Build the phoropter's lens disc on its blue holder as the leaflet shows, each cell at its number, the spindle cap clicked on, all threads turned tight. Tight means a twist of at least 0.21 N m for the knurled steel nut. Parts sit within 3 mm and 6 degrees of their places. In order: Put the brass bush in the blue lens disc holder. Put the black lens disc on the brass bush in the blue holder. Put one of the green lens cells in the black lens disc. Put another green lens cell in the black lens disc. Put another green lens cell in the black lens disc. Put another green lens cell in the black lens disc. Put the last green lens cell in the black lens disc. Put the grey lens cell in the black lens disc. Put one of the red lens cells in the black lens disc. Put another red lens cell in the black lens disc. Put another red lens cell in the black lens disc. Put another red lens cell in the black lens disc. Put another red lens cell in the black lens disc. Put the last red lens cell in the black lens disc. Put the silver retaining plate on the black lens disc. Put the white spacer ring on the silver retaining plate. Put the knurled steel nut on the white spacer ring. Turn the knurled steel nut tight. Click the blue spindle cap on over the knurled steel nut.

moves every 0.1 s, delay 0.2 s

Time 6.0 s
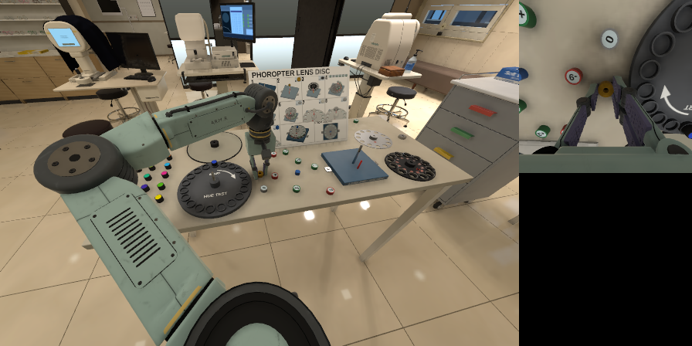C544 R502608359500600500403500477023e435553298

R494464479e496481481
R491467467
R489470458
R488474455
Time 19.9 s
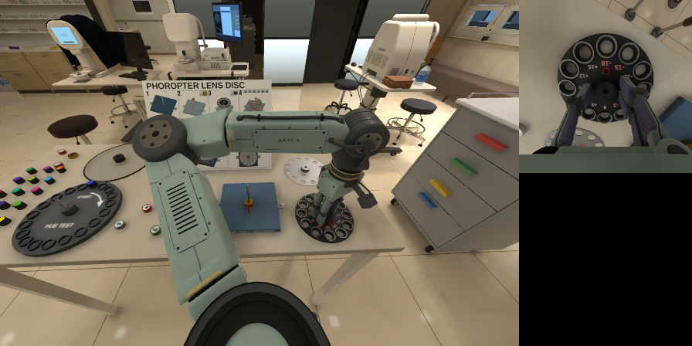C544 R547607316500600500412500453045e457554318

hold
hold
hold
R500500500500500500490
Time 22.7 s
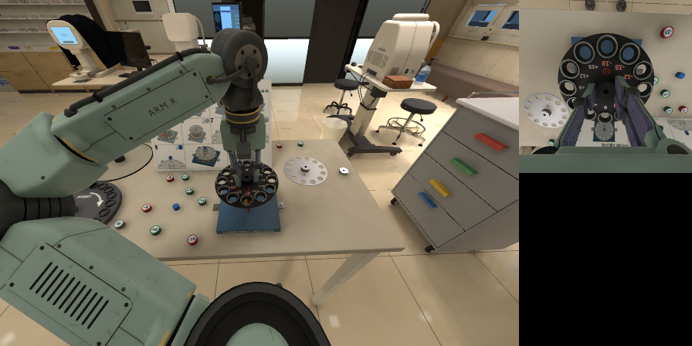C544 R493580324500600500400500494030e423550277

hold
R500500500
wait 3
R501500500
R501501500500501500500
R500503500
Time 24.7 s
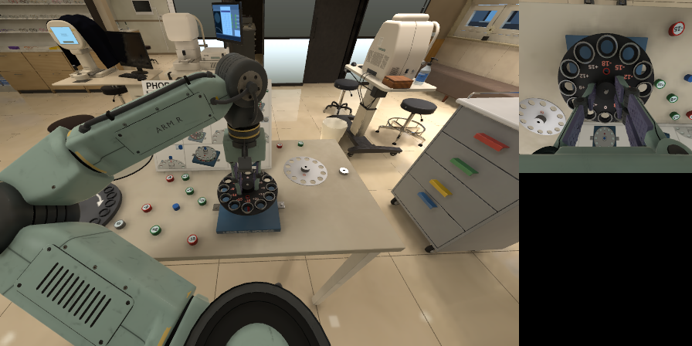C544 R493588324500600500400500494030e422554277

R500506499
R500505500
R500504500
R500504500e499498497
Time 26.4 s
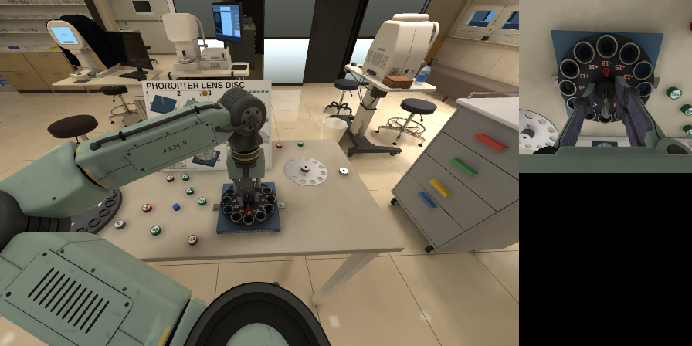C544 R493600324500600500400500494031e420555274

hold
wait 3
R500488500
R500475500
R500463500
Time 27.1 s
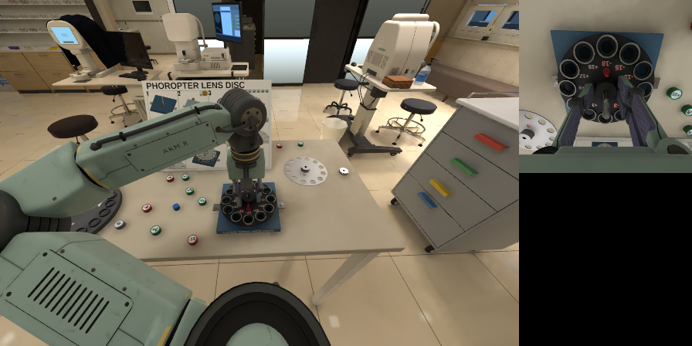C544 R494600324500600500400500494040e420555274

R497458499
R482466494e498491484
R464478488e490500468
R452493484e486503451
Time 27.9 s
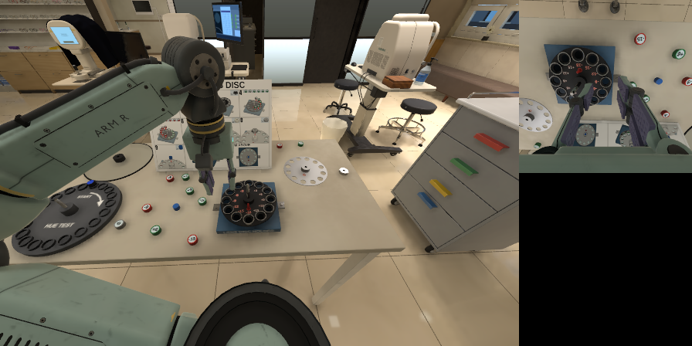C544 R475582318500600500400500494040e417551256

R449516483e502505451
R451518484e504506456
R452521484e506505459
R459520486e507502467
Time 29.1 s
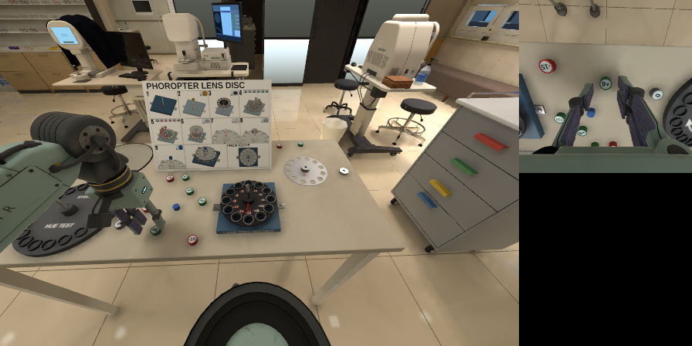C544 R432601304500600500400500494040e418559217

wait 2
R500505500
R500510500
R500512500
R500510500
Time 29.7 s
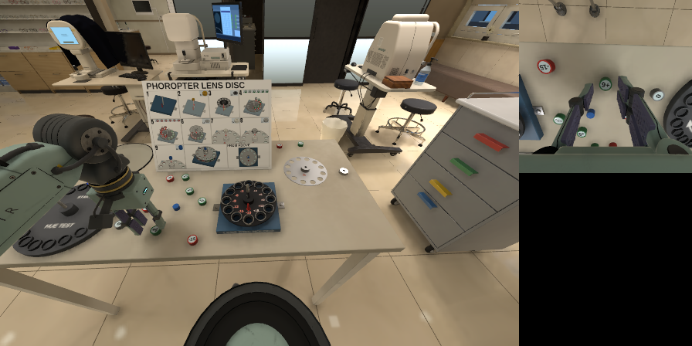C544 R432602304500600500400500494040e418559217

R500507500
R500504500
hold
hold
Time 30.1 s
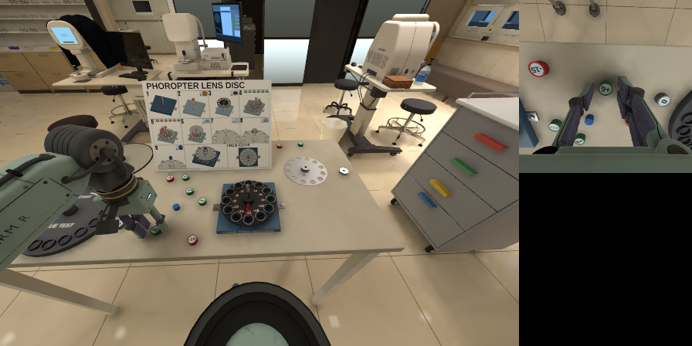C544 R432607304500600500400500494040e417562217

hold
R500500500500500500475
hold
hold
hold
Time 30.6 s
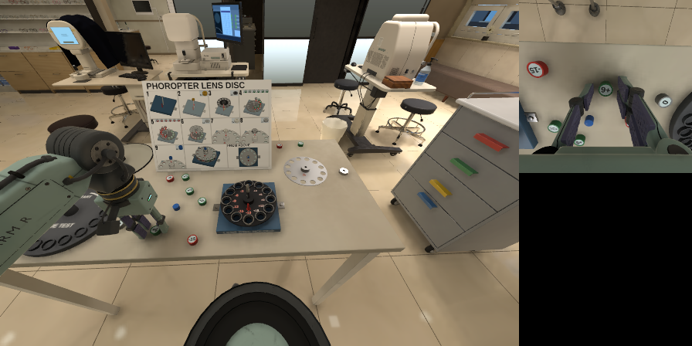C544 R432607304500600500400500494038e417562217

hold
hold
hold
hold
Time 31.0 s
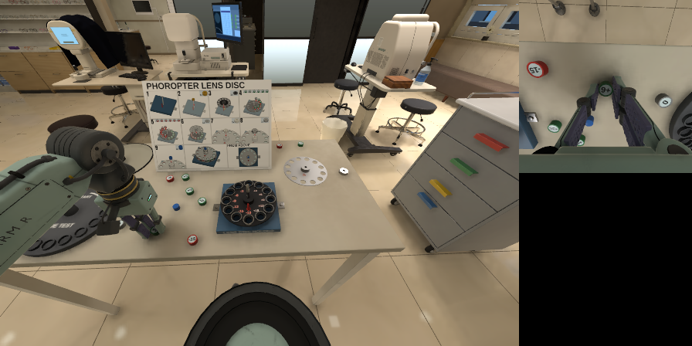C544 R432607304500600500400500494022e417562217

R500500500500500500490
hold
hold
hold
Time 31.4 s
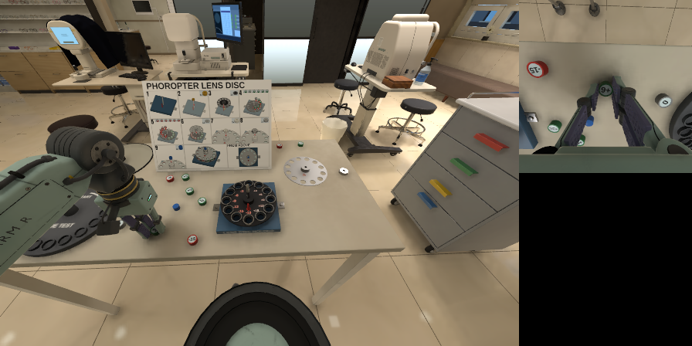C544 R432607304500600500400500494022e417562217

hold
R501489501
R504479503500499500500e503485504
R516475511
R529478520500498500500
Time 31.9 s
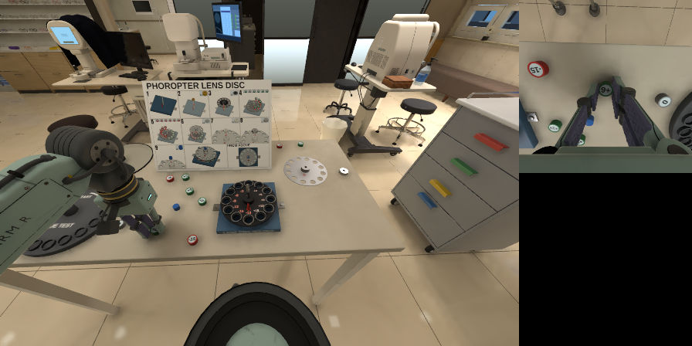C544 R433606305500600500400500494022e417561217

R537482526500498500500
R541485528500498500500e501477537
R543488529501498499500e503479541
R542490529501498499500e499493546
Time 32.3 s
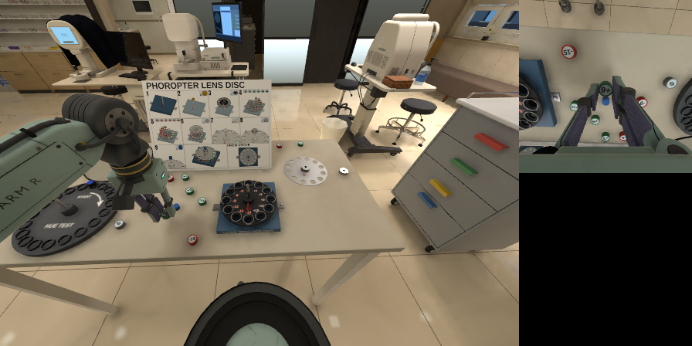C544 R443596312499600500400499492022e417552227

R543492529501498499500e499500551
R544494529500498500500e501503555
R545495527500498500500e506499552
R545496525500498499500e512491546
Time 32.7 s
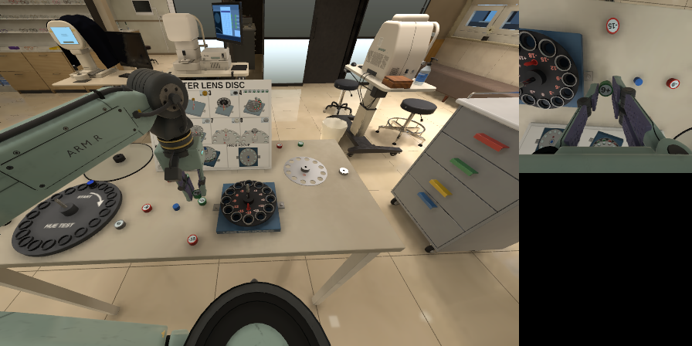C544 R462591324500600500401500489022e418547247

R547497521501498499500e514495545
R550499517501498500500e515500547
R550502509501498500500e516500541
R550504501500498499500e515505539
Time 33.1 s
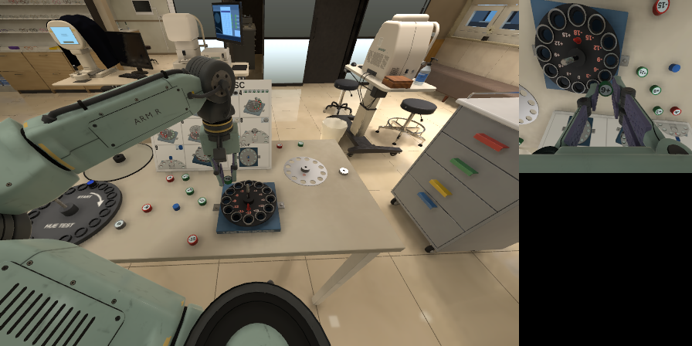C544 R481589335500600500401500486022e422545269

R541507492500498499500e511507528
R532511487
R519512489
R508511494500499500500
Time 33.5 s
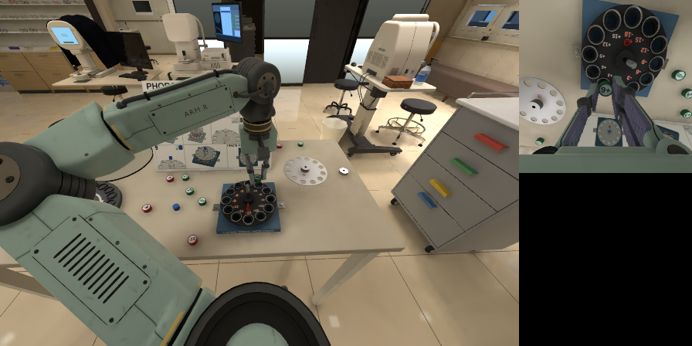C544 R502591336500600500402500483022e429546285

R501510499
R500507500
R500504500
hold
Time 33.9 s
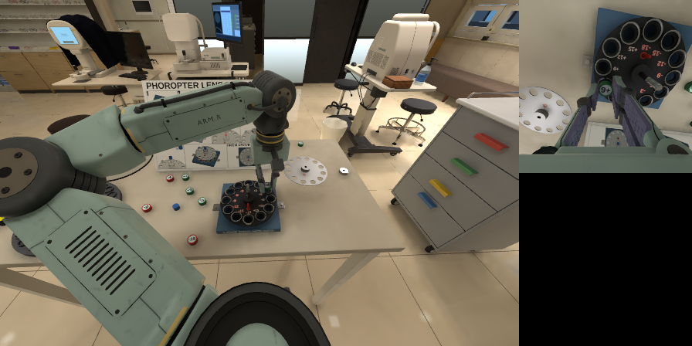C544 R507596333499600500402499481022e430547287

hold
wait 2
R500502500
R500504500
R500505500
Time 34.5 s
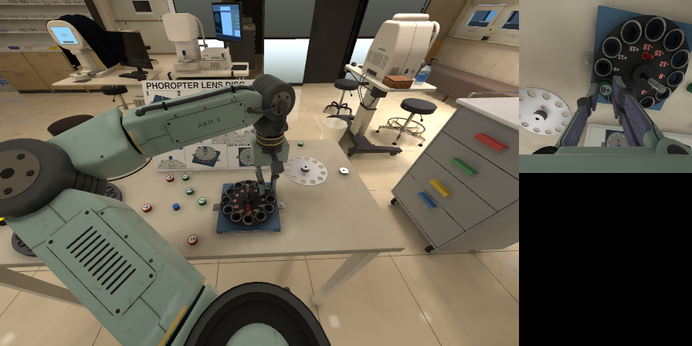C544 R507597333500600500402500481022e430547288

R500504500
hold
R500501500
hold
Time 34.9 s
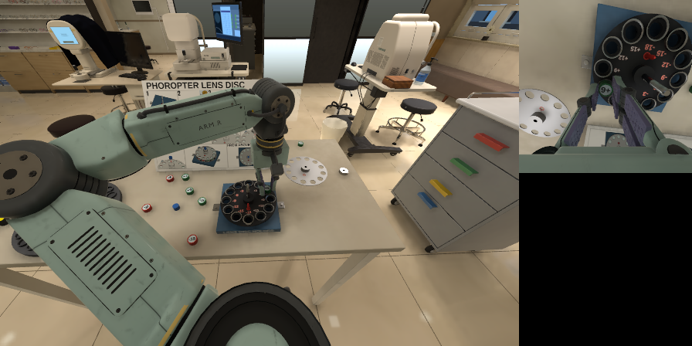C544 R507599333500600500402500481022e429548288

hold
hold
R500500500500500500513
hold
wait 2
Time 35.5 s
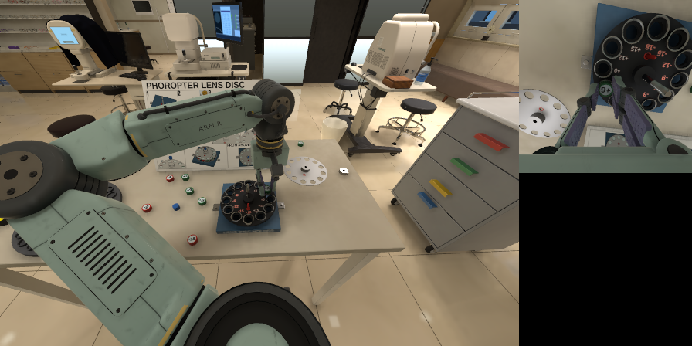C544 R507599333500600500402500481023e429548288

hold
hold
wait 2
R498491501500498500500
R494482503500495500500
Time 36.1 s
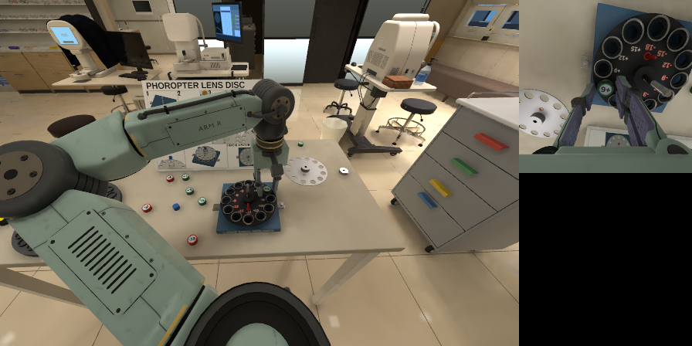C544 R507599333500600500402500481035e429548288

R480482508500493500500
R465487512500491499500e489500480
R454492512500489500500e485503474
R451496509500488500500e485505473
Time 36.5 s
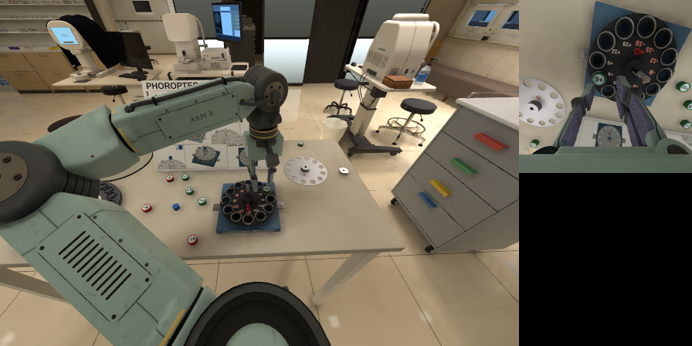C544 R501593335500600500404500474035e429547286

R450500506500488500500e485507472
R449502504500488501500e486507472
R448504502500488501500e488507472
R449505500500489500500
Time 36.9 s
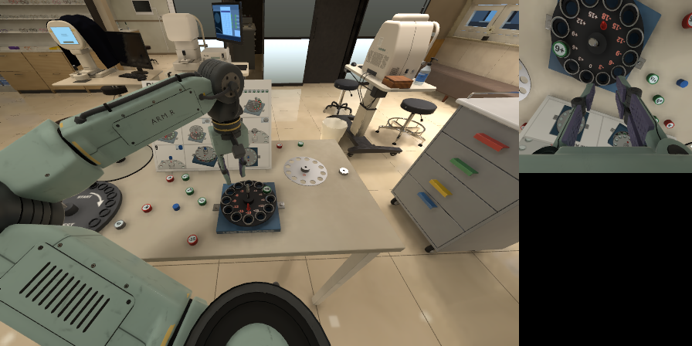C544 R480592339501600500410501457035e422549274

R449507499500488501500
R451510498500488501500
R458512498500490501500e493508478
R466513498500492501500e496504483
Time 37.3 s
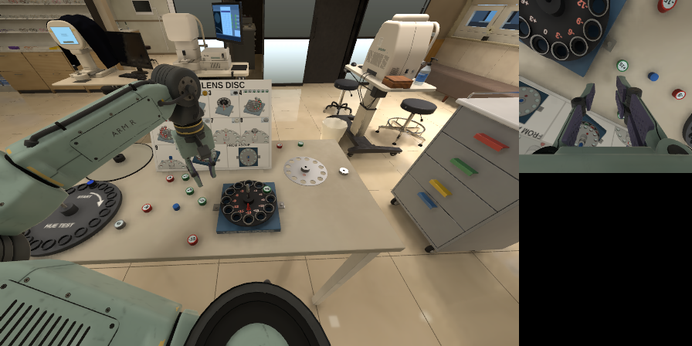C544 R458594339500600500419500442035e417553263

R478512499500493501500e497505490
R488511500500495500500e497507495
R495509500e498504497
R499506500
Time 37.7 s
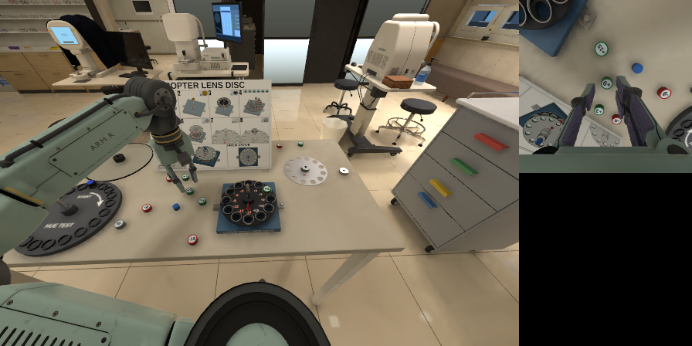C544 R446599338500600500426500433035e415556256

R501503500
R501502500
hold
hold
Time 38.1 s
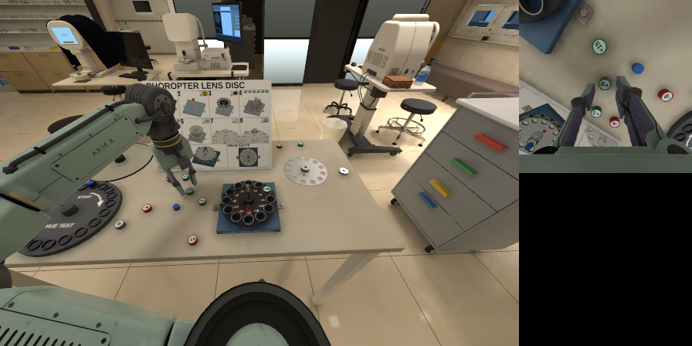C544 R445602338500600500427500432035e414558255

hold
R500505501
R500510501
R500512501
R500509500
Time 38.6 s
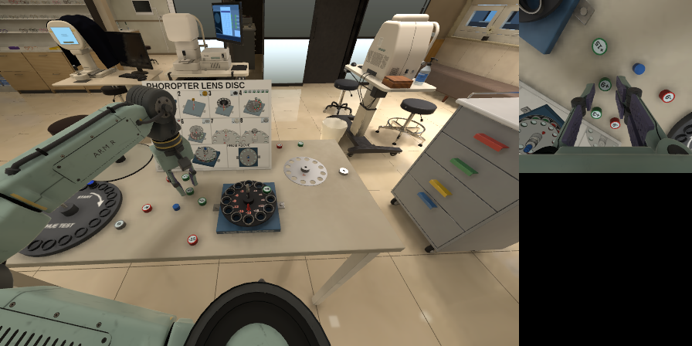C544 R445603338500600500427500432035e414558255

R500506500
R500504500
hold
hold
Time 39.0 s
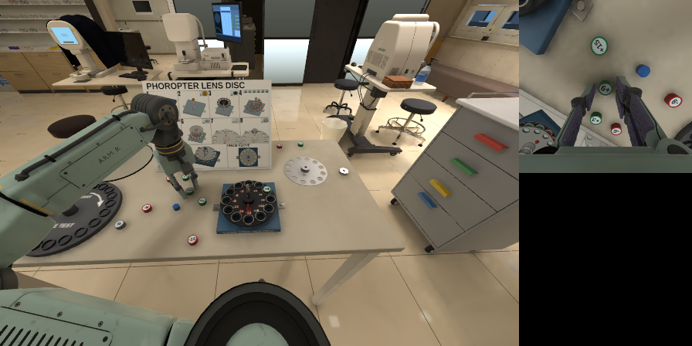C544 R445607339500600500427500432035e414561255

hold
R500500500500500500480
hold
hold
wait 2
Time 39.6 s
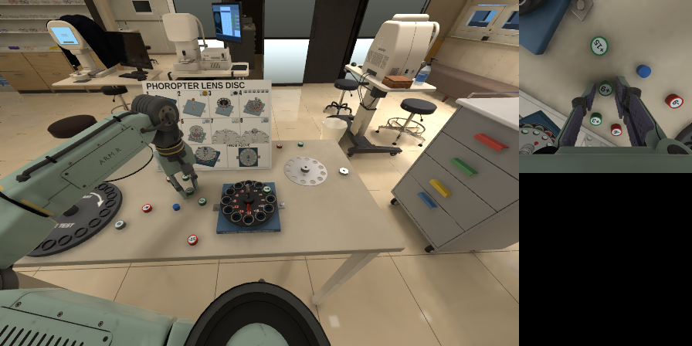C544 R445607339500600500427500432030e413561255

hold
hold
R500500500500500500490
hold
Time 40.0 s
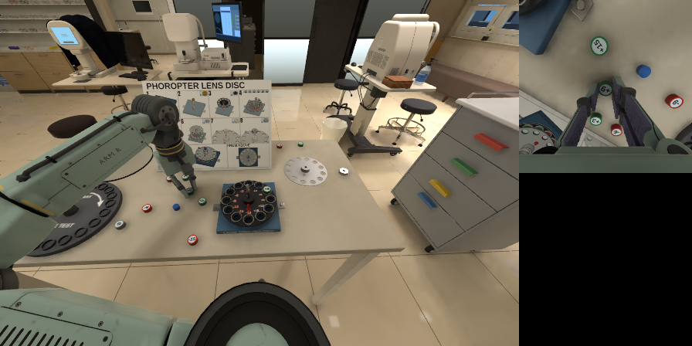C544 R445607339500600500427500432022e413561255

hold
hold
hold
R501489500500501500500
R504479500500502500500
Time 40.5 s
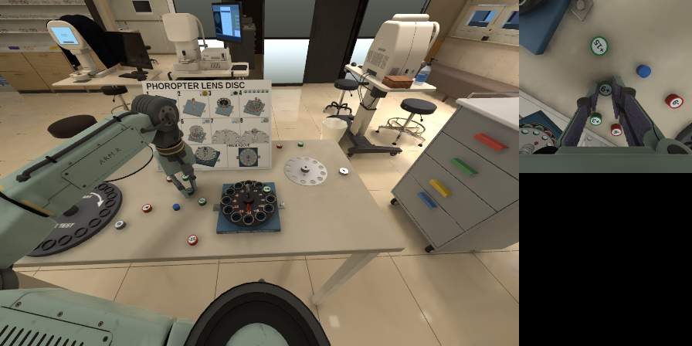C544 R445607339500600500427500432022e413561255

R517474501500504501500e506483507
R531476502500505500500
R542479503500505500500
R547484503500505500500
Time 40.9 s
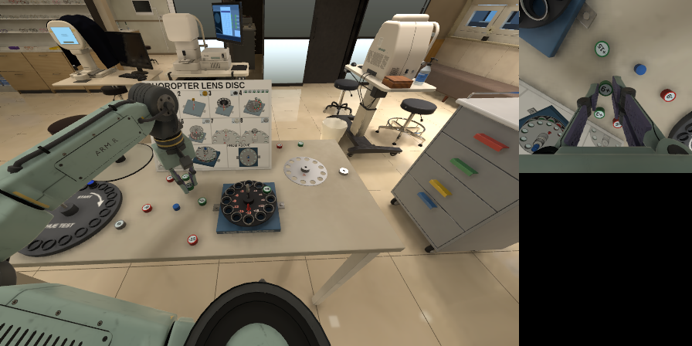C544 R448600339500600500424500435022e415557257

R549488503500506500500e511486525
R551490503500506499500e513485525
R550493501500506499500e514487526
R551495499500506499500e515488526
